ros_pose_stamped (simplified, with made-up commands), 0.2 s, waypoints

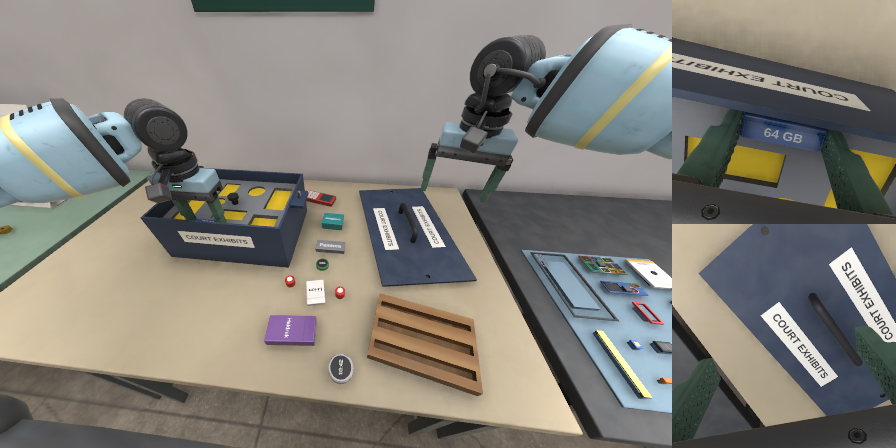R 608 -195 1042, 0 0 -100, 26 97 0, 104. L 547 338 964, 0 1 -100, 1 100 1, 61. Base. Head 6 43. Camera 201 8 1304, 73 7 -68, 10 -100 0
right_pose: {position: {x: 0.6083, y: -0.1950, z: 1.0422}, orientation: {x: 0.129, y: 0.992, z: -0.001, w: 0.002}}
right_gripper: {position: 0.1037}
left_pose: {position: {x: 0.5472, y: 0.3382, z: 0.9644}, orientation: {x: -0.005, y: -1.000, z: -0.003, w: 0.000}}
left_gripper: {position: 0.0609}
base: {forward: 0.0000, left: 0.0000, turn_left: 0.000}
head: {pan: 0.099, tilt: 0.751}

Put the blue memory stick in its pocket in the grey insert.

right_pose: {position: {x: 0.6084, y: -0.1949, z: 1.0421}, orientation: {x: 0.129, y: 0.992, z: -0.001, w: 0.002}}
left_pose: {position: {x: 0.5472, y: 0.3382, z: 0.9634}, orientation: {x: -0.004, y: -1.000, z: -0.002, w: 0.001}}
left_gripper: {position: 0.0709}
base: {forward: 0.0001, left: 0.0001, turn_left: 0.000}
head: {pan: 0.098, tilt: 0.751}
